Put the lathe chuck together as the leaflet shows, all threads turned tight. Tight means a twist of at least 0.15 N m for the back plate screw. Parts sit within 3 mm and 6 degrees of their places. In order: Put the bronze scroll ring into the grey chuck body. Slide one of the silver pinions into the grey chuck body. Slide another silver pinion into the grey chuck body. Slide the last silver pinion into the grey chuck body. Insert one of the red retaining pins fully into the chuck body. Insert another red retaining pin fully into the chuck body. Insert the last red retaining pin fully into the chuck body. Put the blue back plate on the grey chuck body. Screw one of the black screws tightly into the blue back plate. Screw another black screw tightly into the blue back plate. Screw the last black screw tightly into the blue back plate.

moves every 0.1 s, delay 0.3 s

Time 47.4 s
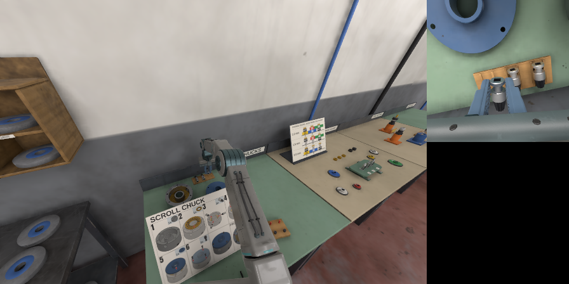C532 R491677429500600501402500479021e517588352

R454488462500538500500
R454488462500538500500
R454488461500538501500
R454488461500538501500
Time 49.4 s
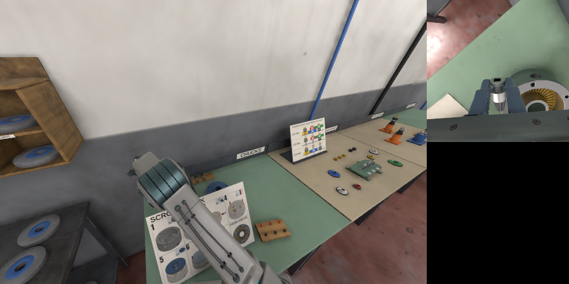C532 R423666373499600500516500599021e473570310

R498510511
R496519521
R494528529
R493533534
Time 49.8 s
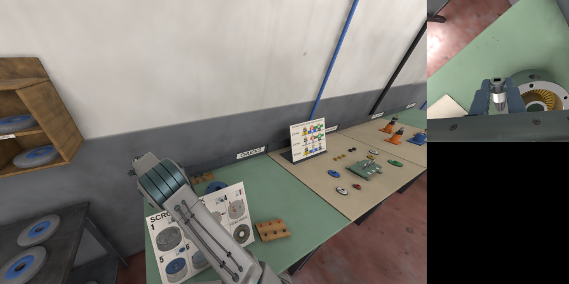C532 R422668375500600501515500599021e472572312

R493533535
R498526528
R504519519
R510509508
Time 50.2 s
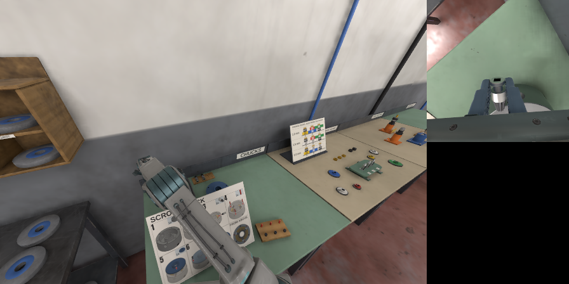C532 R420679386500600500515500599021e470584320

R514502501
R516499498
R517499497
R515499497
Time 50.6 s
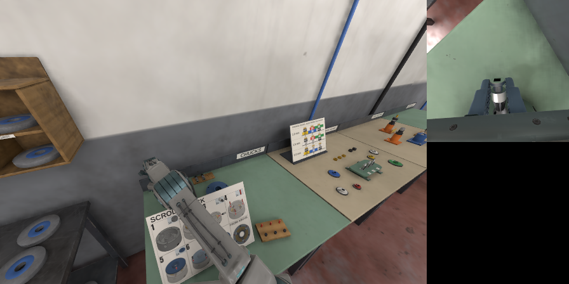C532 R423686393500600500515500599021e470594326

R513499498
R508500499
hold
hold
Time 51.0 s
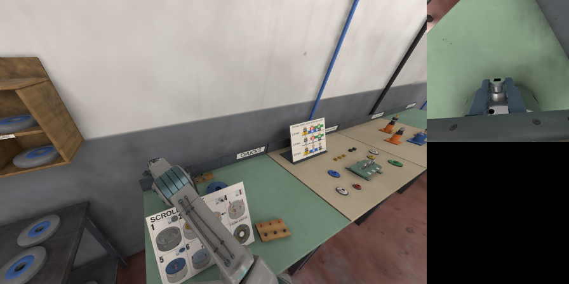C532 R429686392500600501515499599021e472588326

hold
R500500500500500500510
R500500500500500500508
hold
hold
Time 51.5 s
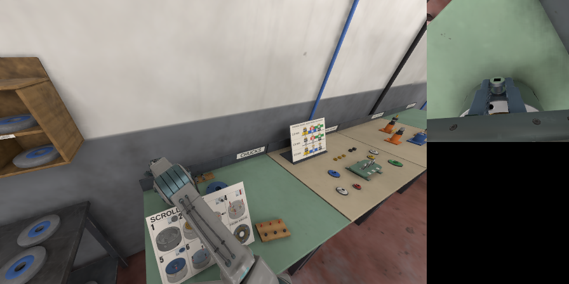C532 R430686392500600501515500599021e473588326

R497500500
R491500501
R487500502
R486500503
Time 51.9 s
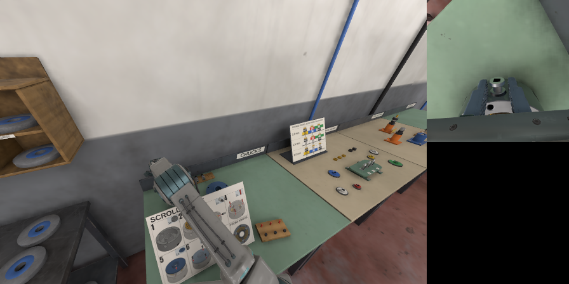C532 R429686392500600501515500599029e472588326

R489500502
hold
hold
hold
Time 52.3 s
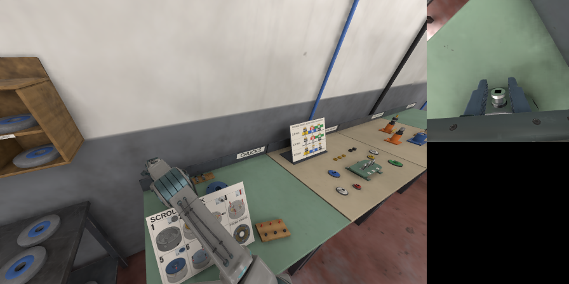C532 R424686393500600500515500599029e471592326

R500500500500500500471
hold
hold
hold
R502500500
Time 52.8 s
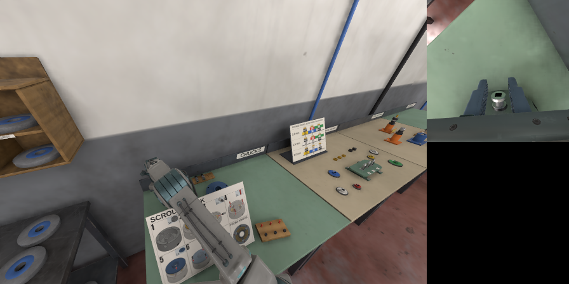C532 R423686393500600500515500599028e471593326

R506500499
R509499498
R511499498
R511499498
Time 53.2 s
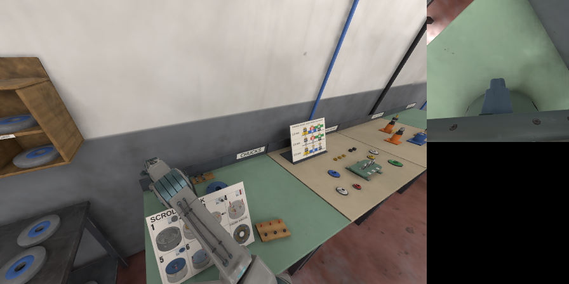C532 R424686393500600501515500599000e471593326

R511500499
R507500499
R504500499
hold
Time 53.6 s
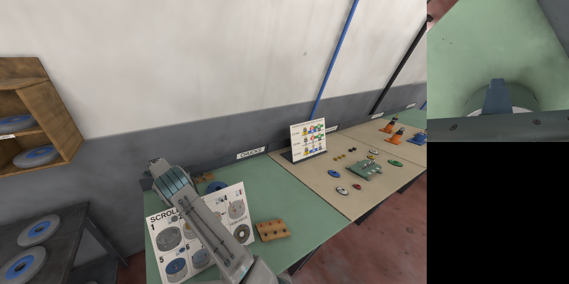C532 R428686392500600500515500599000e472589326

hold
R495499501
R491496502
R490485502
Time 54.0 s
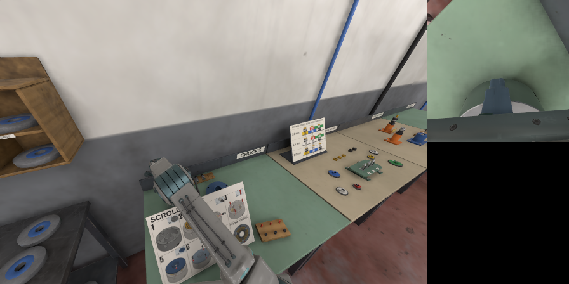C532 R430686392500600501515499599000e473588326

R494474501
R501465502500497500500
R508465505500492500538
R516475511500484500500
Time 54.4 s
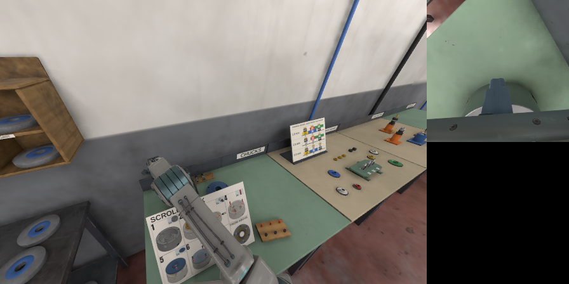C532 R427682392500600500515500599000e472589325

R525489515499475500500
R535499522499465500500
R542504526500458500500
R547506529500453500500
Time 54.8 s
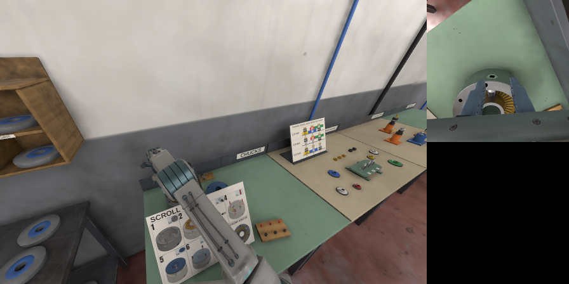C532 R431670396500600501498499600038e476582325

R548506531500449500500
R550507532500448500500
R550507532500448500500
R550506531500449500500
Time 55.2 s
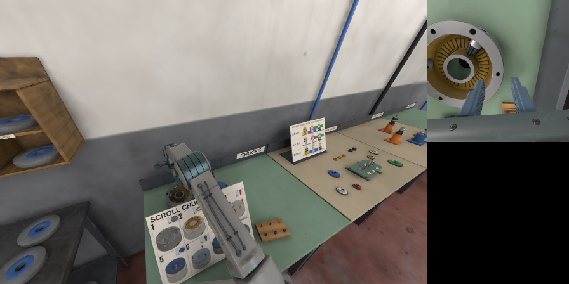C532 R449671407500600500440500580038e486580334

R548506530500450500500
R544506527500454500500
R537506524500461500500
R528510518500470500500
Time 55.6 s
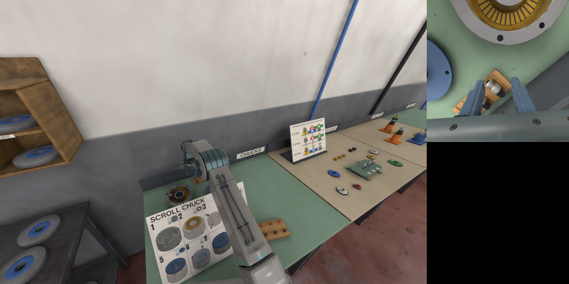C532 R472674422500600500400500509038e504584346

R520515512500479500500
R511516506500488500500
R504514502
R500508500
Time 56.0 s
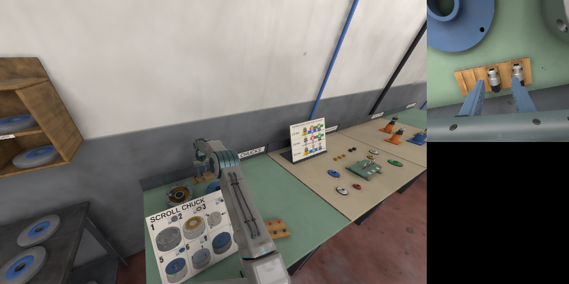C532 R484678429500600500406500467038e512589351

R500503500
R500500500
hold
R500501500
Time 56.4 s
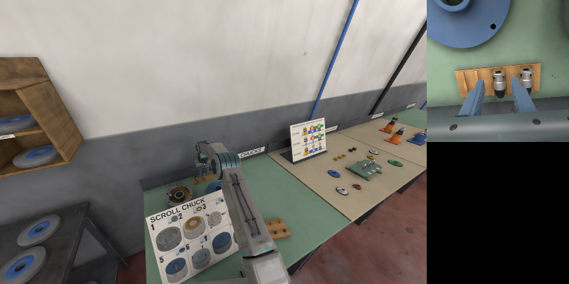C532 R486683430500600500408500460038e514593353

R499505500
R499510501500499500500
R498516501
R499520501
R499518501
R500513500
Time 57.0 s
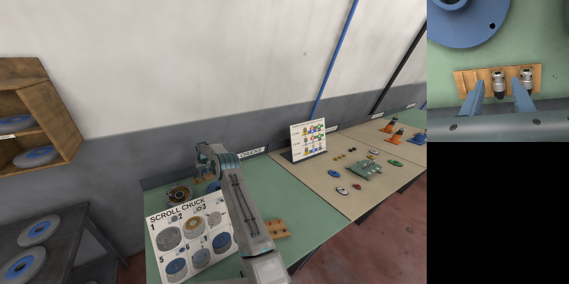C532 R486685431500600500408500460038e513594353

R500506500
hold
hold
R500500500500500500462
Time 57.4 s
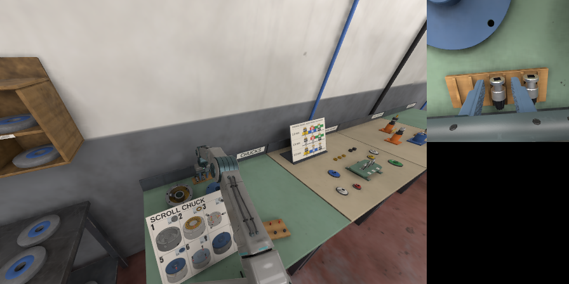C532 R485692431500600500409500460038e513599354

hold
hold
hold
hold
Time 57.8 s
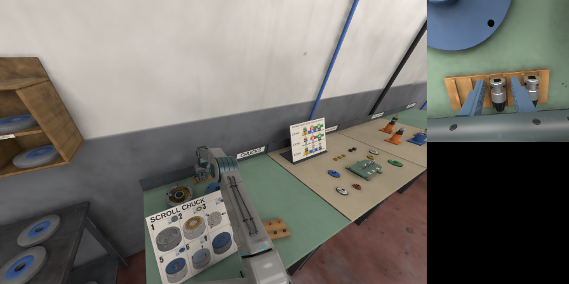C532 R485692431500600500409500460021e513599355

hold
R500493500
R500485500500499500500
R500473498500496500500
R500466495500492500500
R500467488500481500500
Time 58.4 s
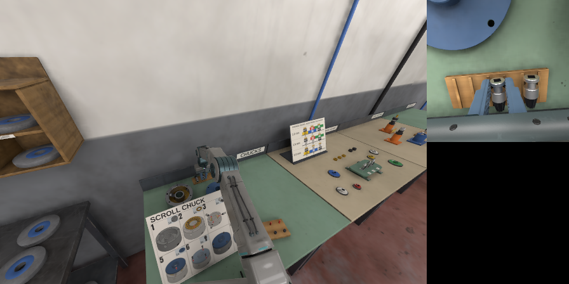C532 R485691431500600500409500459021e513599354

R500474481500468500500
R500480475500458500500
R499483471500451500500
R498485469500448500500
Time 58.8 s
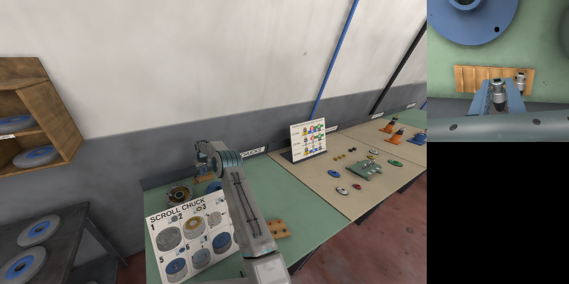C532 R485678427500600500419500442021e514589351

R499485469500447500500e521474488
R499484469500447500500
R499484469499447500500
R499485471499450500500
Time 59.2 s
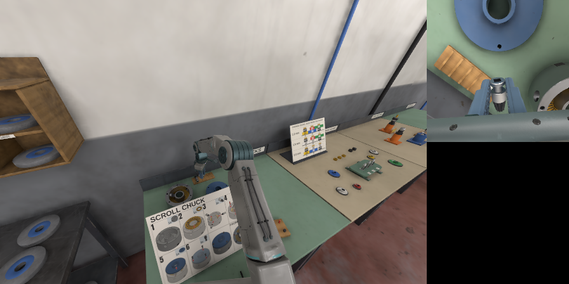C532 R485672415500600501477501403021e520575346

R499487473500454500500
R499490478500462500500
R499495483500472500500
R500503491499483500500
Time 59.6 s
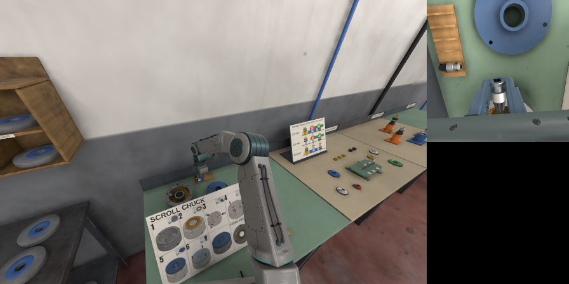C532 R484665403500600500549500413021e529566341

R500508496499492500500
R500507498
hold
hold
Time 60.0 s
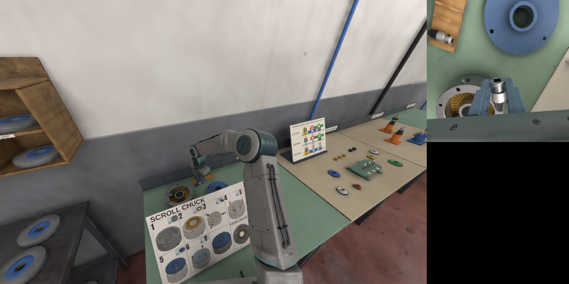C532 R484665397500600500577500437021e533563338

hold
R498504505
R494510510
R489520519
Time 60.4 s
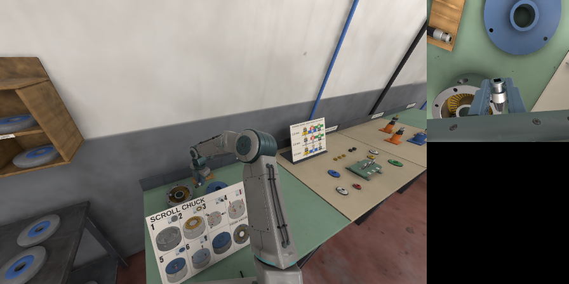C532 R484666396500600500578500437021e533563339

R485528526
R483533531
R482533531
R483527523
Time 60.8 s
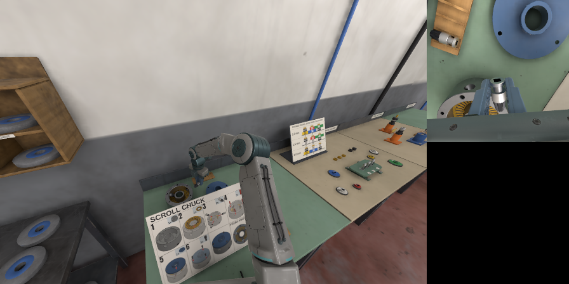C532 R481671402500600500577500437021e530568343

R485518512
R487508500
R489502491
R489500487
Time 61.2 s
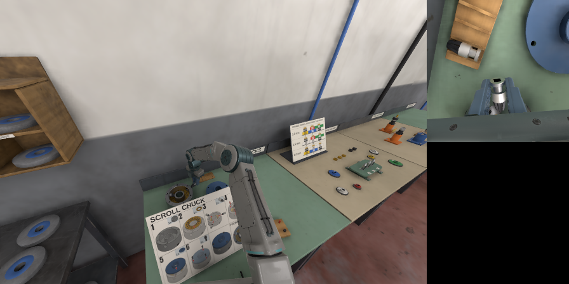C532 R473685413500600499577499437021e521587352

R490499487
R491499488
R493500490
R495500494
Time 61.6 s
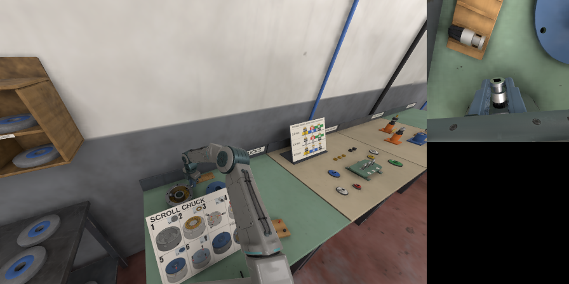C532 R468686410500600500577500437021e519586351

hold
R500500499
hold
R500500500500500500510
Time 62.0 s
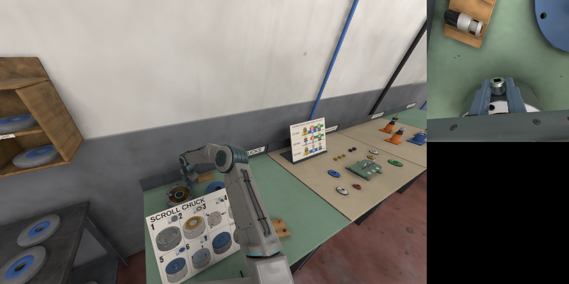C532 R466685406500600500577500437021e518584350

R500500500500500500508
hold
hold
R501500501
R504500505
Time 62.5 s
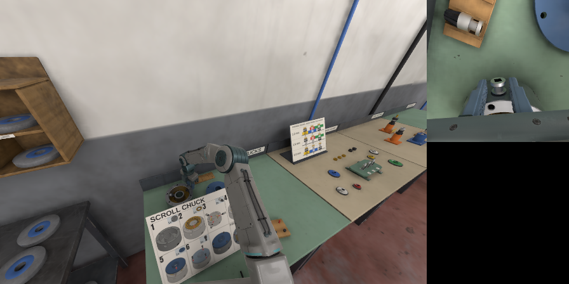C532 R466685406500600500577500437031e518584350

R507501509
R509500511
R509500510
R506500506
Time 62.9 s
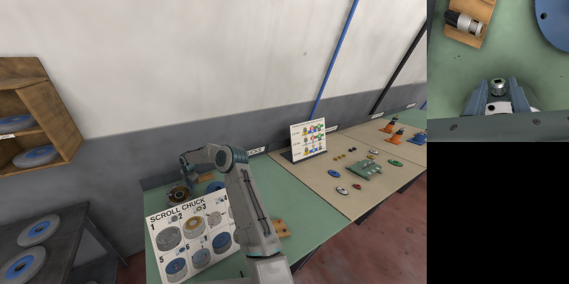C532 R467685407500600500577500437029e518584350

R502500502
hold
R500500500500499500471
hold
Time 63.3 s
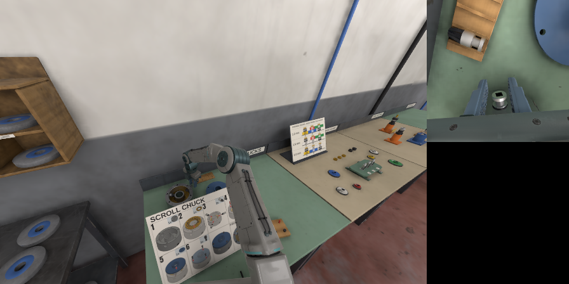C532 R470686411500600500577500437029e520586351

hold
hold
hold
R498499497
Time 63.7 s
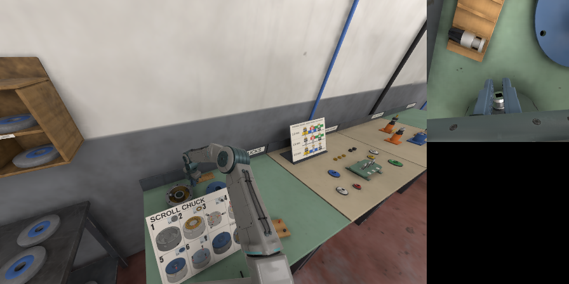C532 R470686411500600500578500437000e520586351

R495499494
R493500492
R493500492
R494500492
R495500493
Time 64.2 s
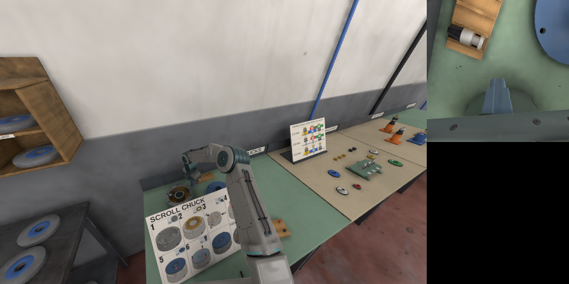C532 R469686410500600500578500437000e519585351

R497500496
hold
hold
R503499503
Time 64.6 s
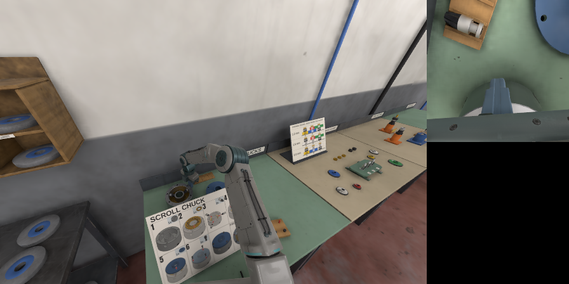C532 R466686407500600500578500437000e518584350

R505496507
R506488507
R504479505
R503473504501498500500
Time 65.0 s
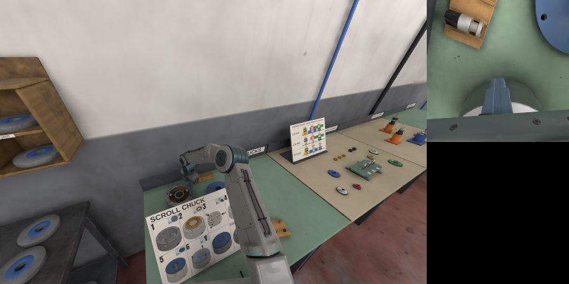C532 R467685407500600500578500437000e518584350

R503473505501494500538
R504484508500485500500
R504496513499476500500
R506506518499467500500
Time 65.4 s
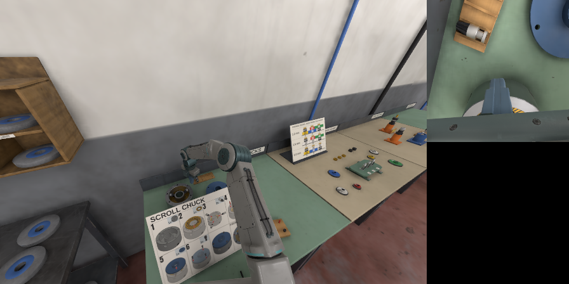C532 R468676409500600501579501439000e520581349

R508510522500460500500
R509512523501457500500
R508512522501458500500
R507510519500464500500
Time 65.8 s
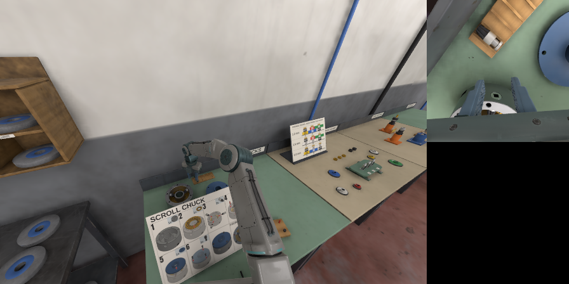C532 R471675415500600500596500474038e522584351

R506508515500472500500
R504508509500482500500
R501508504500491500500
R500506501
